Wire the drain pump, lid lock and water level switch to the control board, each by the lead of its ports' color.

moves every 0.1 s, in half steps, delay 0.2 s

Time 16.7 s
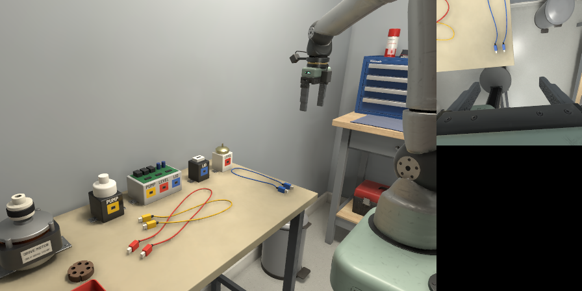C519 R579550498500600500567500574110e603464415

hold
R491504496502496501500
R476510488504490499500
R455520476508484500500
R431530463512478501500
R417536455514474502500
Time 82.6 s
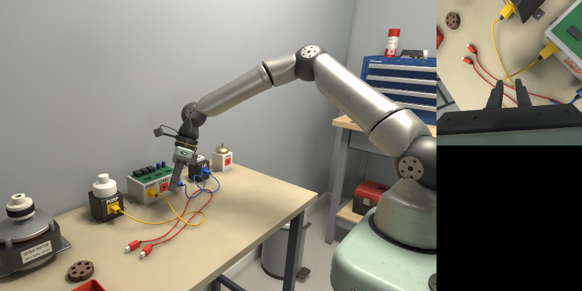C519 R466605449476590463478532592022e565512467

R447518401483448493500
R449522404486450492500
R456528414487458493500
R463530428489466493500
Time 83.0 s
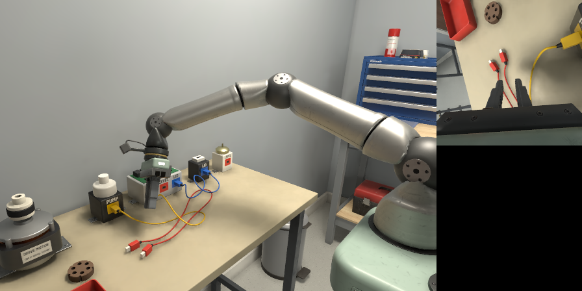C519 R455608427498584446447545572022e546531461

R474530456495480495500
R488526476499492498500
R496514493
hold
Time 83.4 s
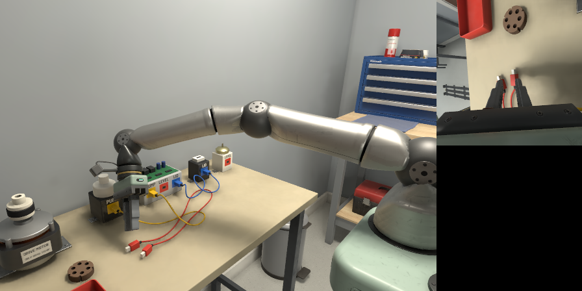C519 R448615413515581443435552556022e528547445

hold
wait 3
R499500502
hold
R499500502
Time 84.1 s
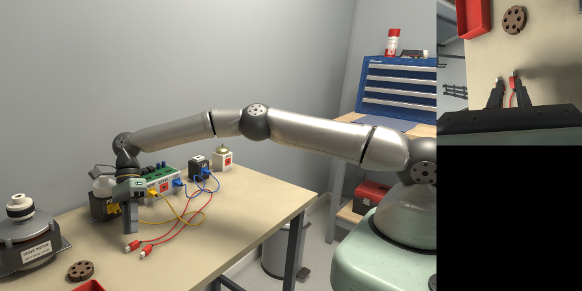C519 R448616413515580443435552556022e527549443

hold
hold
R501514498
R501526498
R498528499
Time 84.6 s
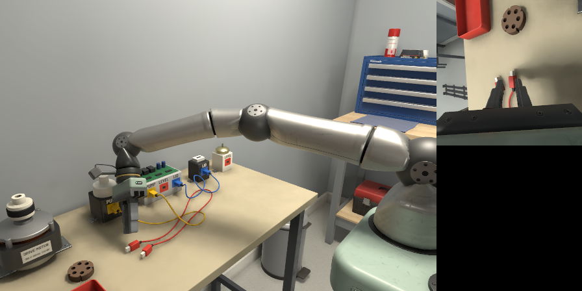C519 R448616413515580443435552556022e527549443

R498524499
R500518500
R500512500
R505504497
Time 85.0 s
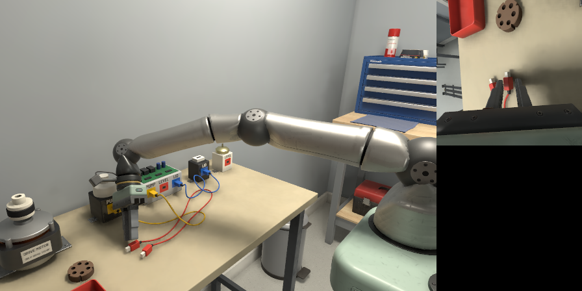C519 R447621413515580442435552555022e527552442

R508504492
R511504490
R511504490501500502500
R508504494508500508500
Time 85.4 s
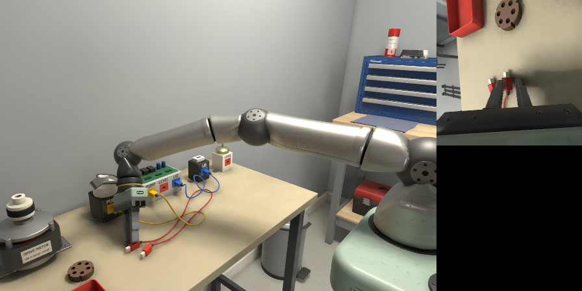C519 R448622412515580442435552555022e527552443

R505504495513500514500
R505504497518500519500e525456529
R502502499521502524497
R502502499522500526500
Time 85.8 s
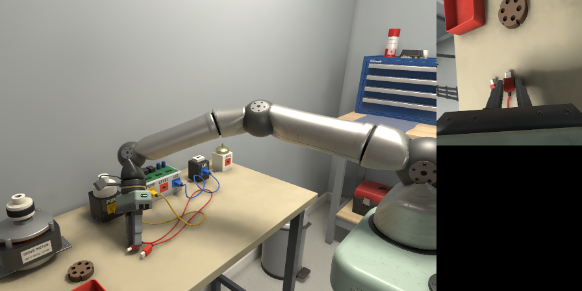C519 R450623411510584447432545558022e530546447

R502502499522500526500
R501504498524500527497
R501506498522500526500
R502508499517500521500
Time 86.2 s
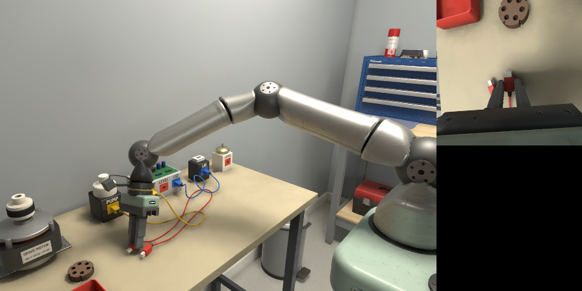C519 R451624410493592461426521564019e536534452

R501510502511500513500
hold
R500508500502500501496
R500506500501500498509
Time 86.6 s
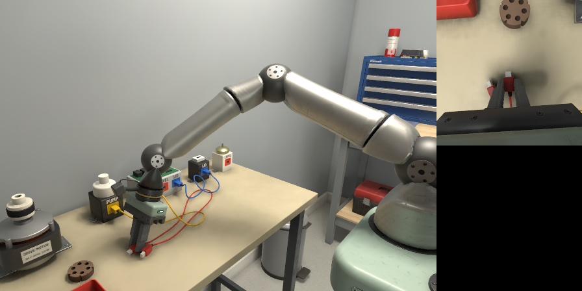C519 R451625410478594474424500565018e538524450

R500506500501500498500
hold
hold
hold
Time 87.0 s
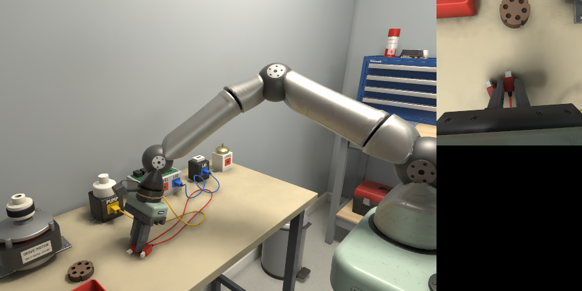C519 R451625410477594474424500565018e538524450

R500490500501500498490
R501474504501502498500
R507454520500516500500
R515444539498534501500
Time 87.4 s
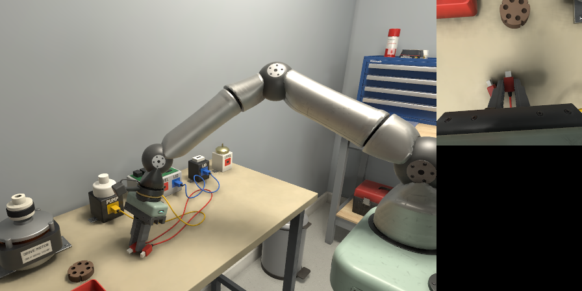C519 R451624410478594474424500565017e538523449

R522450559497552503500
R524464573498566501500
R526474581499574502500
R528480584499576504500
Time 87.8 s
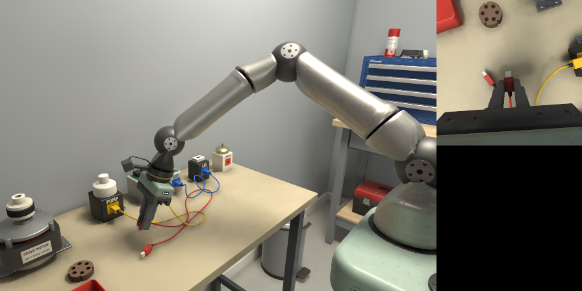C519 R455613420469593482448500585017e546511449

R527486586499578504500
R525494587501578502500
R523498587501576502500
R522502589503576505500
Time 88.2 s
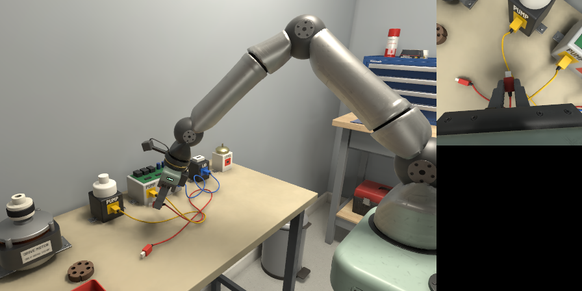C519 R461609439461592502504500600017e551496439

R520510588503572503500
R515516583503562503500
R507524576502542501500
R500528562502520501500
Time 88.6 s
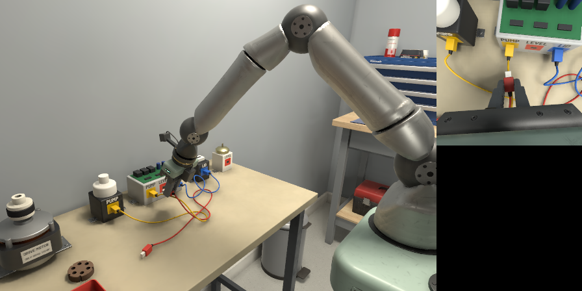C519 R465610459466591524557500582017e547492426

R495528542
R492522521500502500500
R496512509
hold
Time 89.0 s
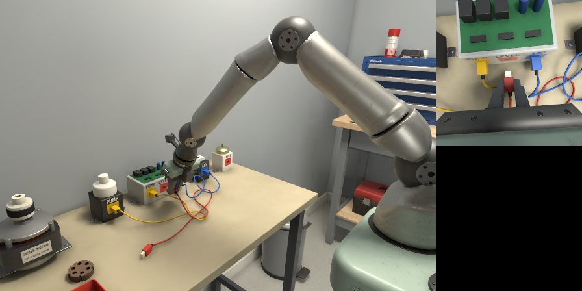C519 R465616470469591529568499573017e542498427

hold
hold
R493502504
R487502511499498498500
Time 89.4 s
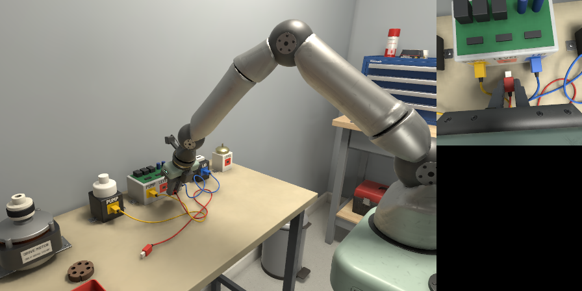C519 R465617471470591529568499573017e541499428

R486502513
R487500511
R489498510e501508513
R489500510e501508513
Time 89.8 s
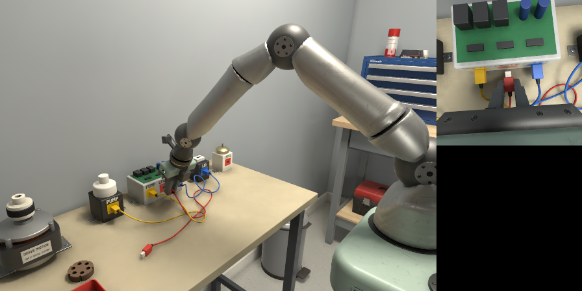C519 R462617473471591528568499574017e540501430

R489500510e497508510
R487502511e496510509
R482502514e496512509
R482502514e496514509
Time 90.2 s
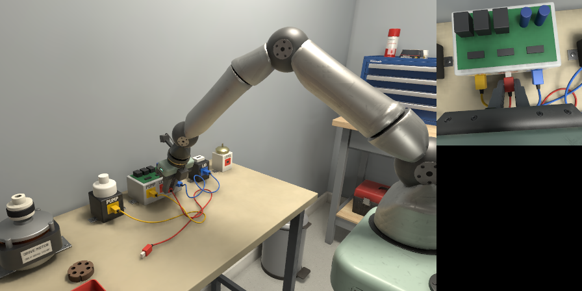C519 R461617475471592528568499574017e540503433

R479502517
R476502519
R485502510
R490502508
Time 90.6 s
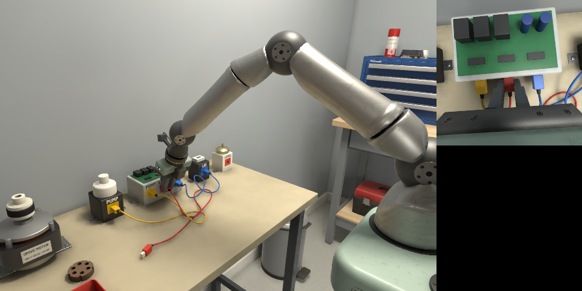C519 R459617476472592527568499573017e540505434

R495502503
R498502499
R500502500
hold
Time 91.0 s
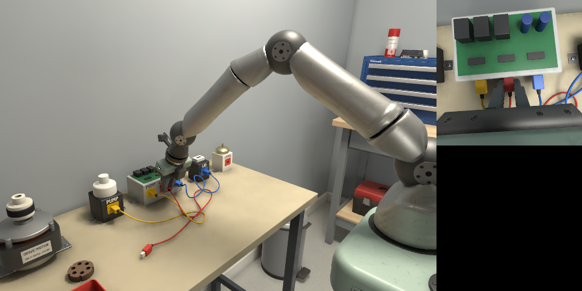C519 R459617476471592528568499573017e540505434

hold
R500500500500500500513
hold
hold
hold
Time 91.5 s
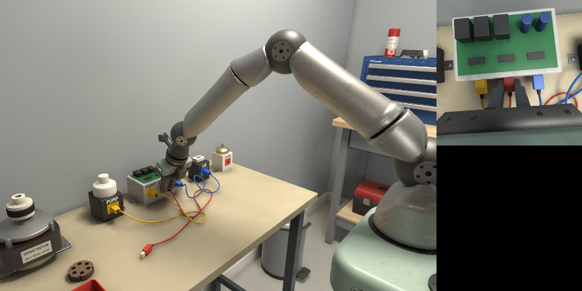C519 R459617476470591528568499574029e540504434

R501494496
R506480491
R511462482500498500500
R514448469498494501500
R515444450493478502500
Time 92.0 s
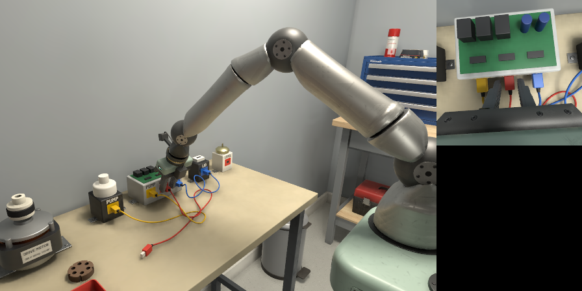C519 R460615475470591528568499574030e541502433

R513448435488454505500
R507458425484438506492
R499470417480428505500
R493480409477424502500
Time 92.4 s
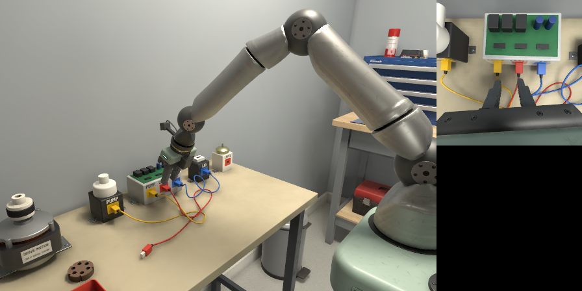C519 R463603465464592518553504585030e552493435

R490488411477422500500
R488496410476422498500
R488504410477424494500
R487512410477424492500e448602534
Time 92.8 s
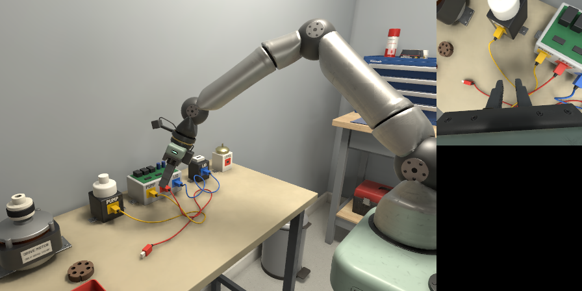C519 R462598445463591482500519598022e562499454

R485520409480422489500e426608507
R487530416483424485500
R486540418486424484500
R487546430490430483500
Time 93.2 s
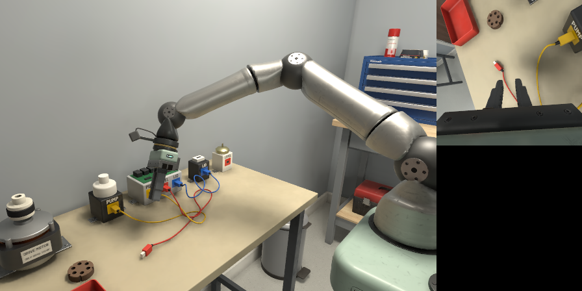C519 R459601426489587452448536578022e551520462

R491552446494442484500
R495548465497462489500
R498536485497482495500
R499522496
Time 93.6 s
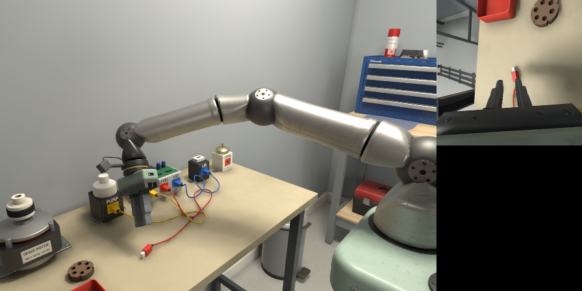C519 R457610410526582449422549539022e529542445

hold
hold
hold
R501512502
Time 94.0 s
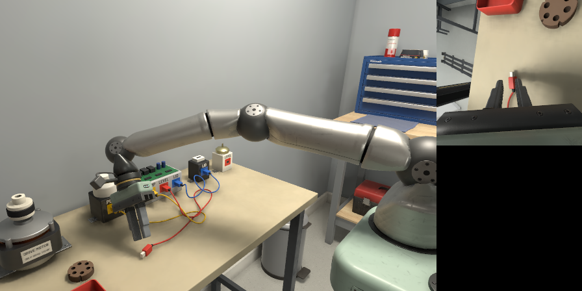C519 R456616408532580450420552532022e526548440

R501526504
R501528502
R500522500
R500516500502500501500
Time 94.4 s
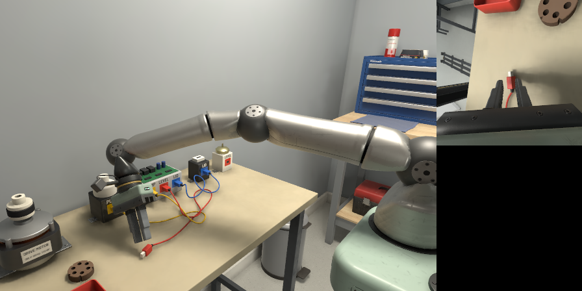C519 R457619409532580450421552532022e525549440

R500512500
R505506497
R510502494
R514504493
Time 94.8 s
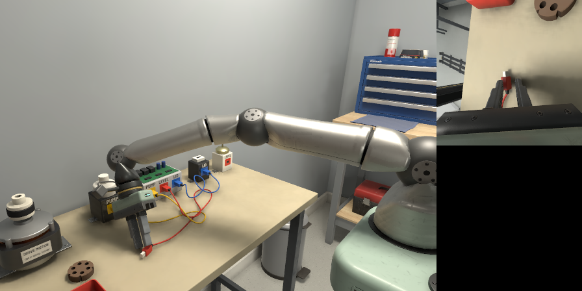C519 R457622409532581451420551532022e525551440

R512504493499500502500
R509504496504500509500
R507504496508500519500
R505504497510502525500e532456542
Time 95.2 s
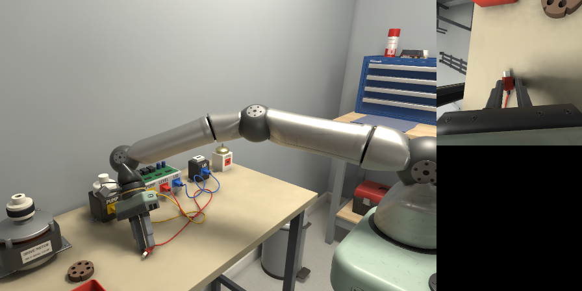C519 R459622408532581451420551532022e527549442

R504502499511500528497
R502502501513500530500
R500502500514500533497
R502504501514500535500
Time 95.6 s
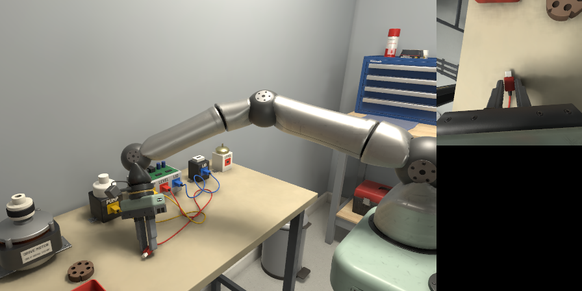C519 R460623407517589457413534535019e533540450

R502506501512500532500
R502510501508500523500
R500512500506500516500
R500510500502500507496
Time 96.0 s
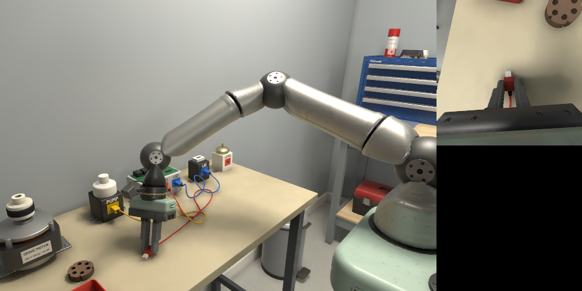C519 R461624407494594466408507538018e540528454

R500508500500500500509
hold
hold
hold
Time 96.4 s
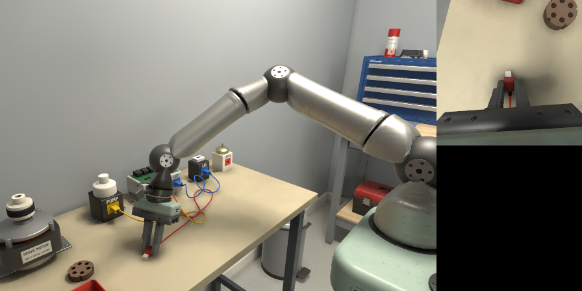C519 R461625407487594468407500538018e542525455

hold
R500484500500500500490
R505462505500502500500
R518440527500514500500
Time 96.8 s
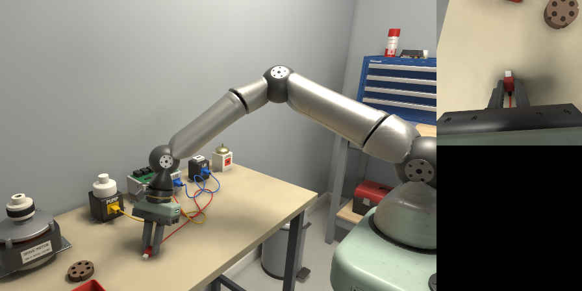C519 R461625407487594468407500538018e542525455

R532432552498526499500
R546438578498538499500e577434529
R554452593498546499500e586436527
R559464598498550501500e586438520
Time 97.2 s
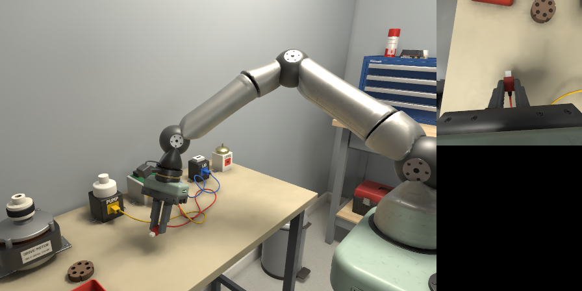C519 R466612415482594470414499551017e550515457

R560474601498550501500e582442511
R559480605498550501500e576448503
R557484604499550502500e571456498
R557488604500550500500e564460494
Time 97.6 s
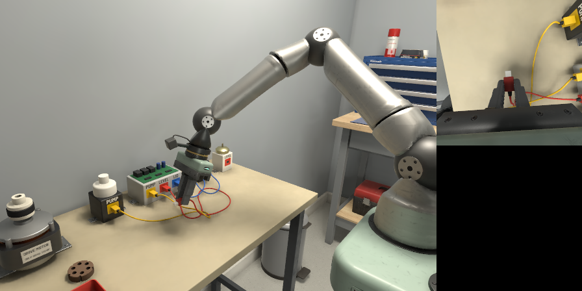C519 R479604438471593478439500579017e569501462

R559492605500552500500e556466492
R559496606499552502500e548470490
R557498606501550502500e538474489
R557500606501550502500e530480489
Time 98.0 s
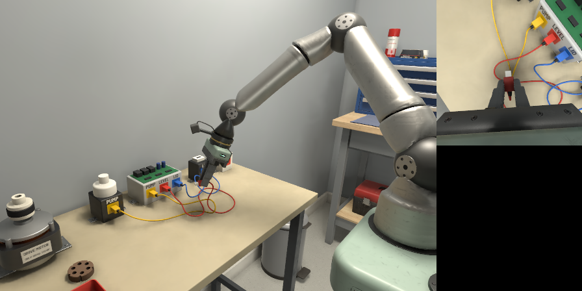C519 R492602461463593491475500597017e583492461

R556504608501550502500e521484491
R554506609499550502500e512490493
R552508611499552502500e503496497
R550514608502552501500e494502498
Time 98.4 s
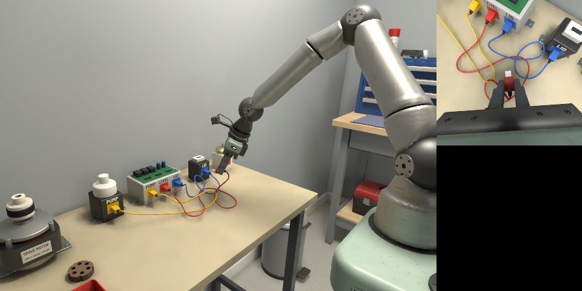C519 R505602485461592506514499599017e591488459

R548518608504550501500e487508503
R546524609501548502500e477516510
R540528608501546502500e471524517
R526536596502534501500
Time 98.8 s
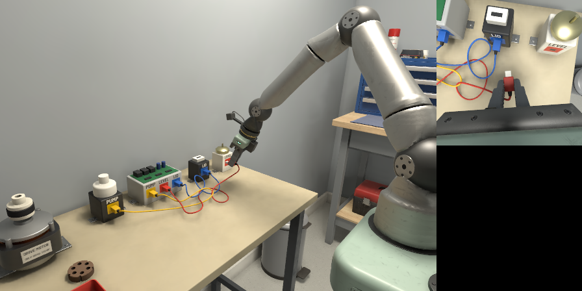C519 R516606509465591521551500586017e590489459

R514542580502518499500
R502538556502508501500
R494528530
R495514511
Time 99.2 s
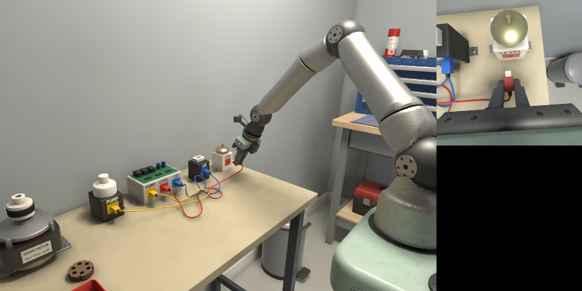C519 R521614529470591529568499573017e585496466

hold
hold
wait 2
R493502504
R485504510499498498500
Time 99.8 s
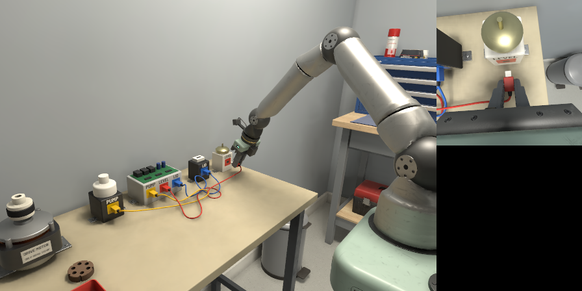C519 R520617531469591529568500573017e584500469

R484502512
R489500512500500500500
R489500510
R489500510
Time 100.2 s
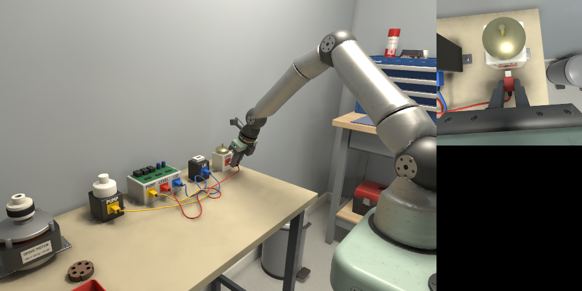C519 R518617533470591528568499574017e583503470

R487498509
R487500511
R484500514
R481500516
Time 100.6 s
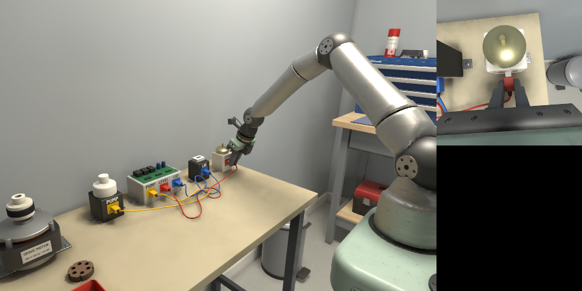C519 R516617535470591528568499573017e582504471

R478502519
R476502521
R486500513
R492500508
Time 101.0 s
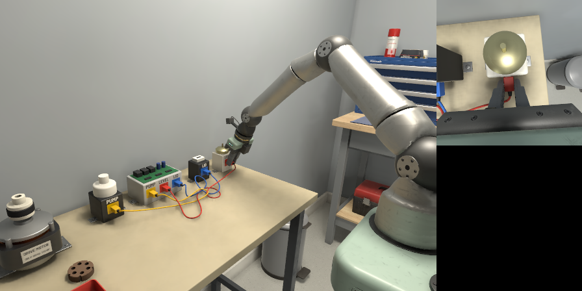C519 R514617536471592527568499574017e581506471

R495500503
R500500500
hold
hold
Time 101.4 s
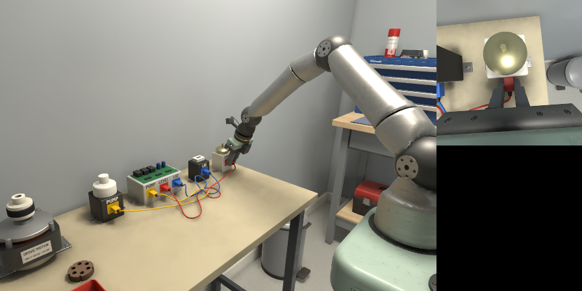C519 R514617536471592528568499574017e581506471

R498500499499500502513
hold
hold
hold
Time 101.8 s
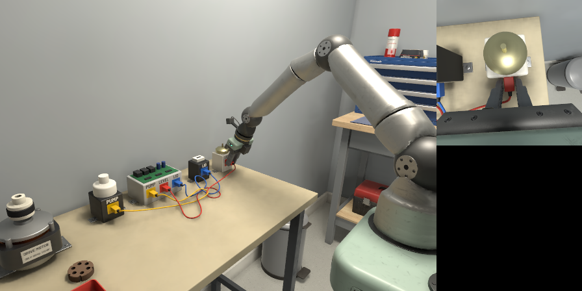C519 R514617536470591528568500574030e582505471

R502498499
R508482494
R516458488
R527428476
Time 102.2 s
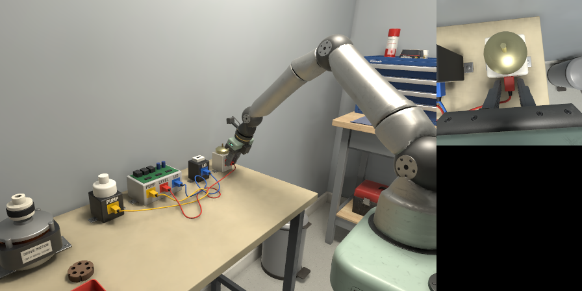C519 R514617536469591528568500574030e582505471

R535406468500500500540
R536402464501500498540
R533412467501500498540
R525434476498500499540
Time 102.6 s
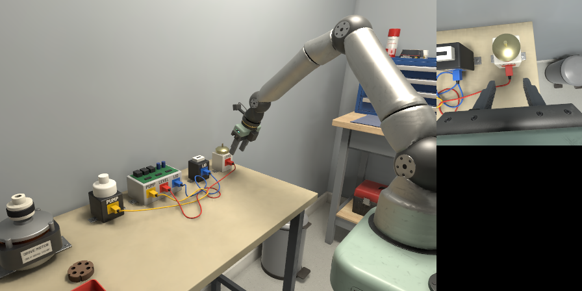C519 R521599530469591529568500573066e589494464

R519458484
R508482494
R501494498
hold
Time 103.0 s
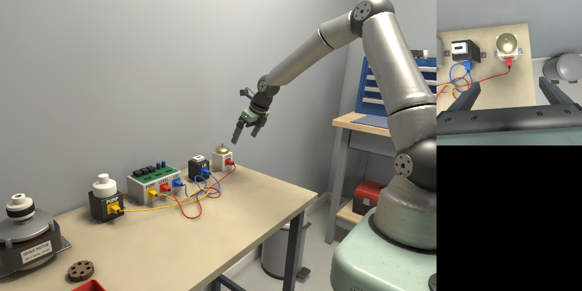C519 R526587526470591528568500573110e596483455

hold
hold
hold
hold
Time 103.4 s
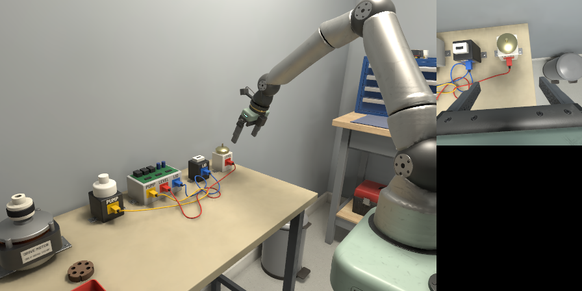C519 R526586525470591528568500573110e596483455

hold
hold
hold
hold
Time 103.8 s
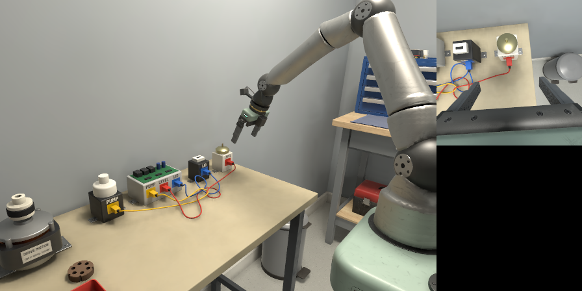C519 R526586525470591528568500573110e596483455

done
